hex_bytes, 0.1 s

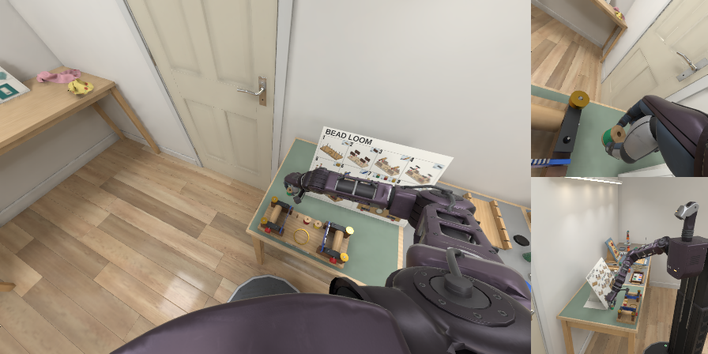R 98 620 366, 0 100 0, -57 0 82, 11, tips 12 23 104, 13 55 105, 5 38 53, -8 34 48, -18 34 44. Base. Head -8 55. Camera 698, 0 82 57, 100 0 0

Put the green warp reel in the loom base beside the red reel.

81A7BB7917EF813864FFF800800800800800800800800800800800800800800800800800800800800
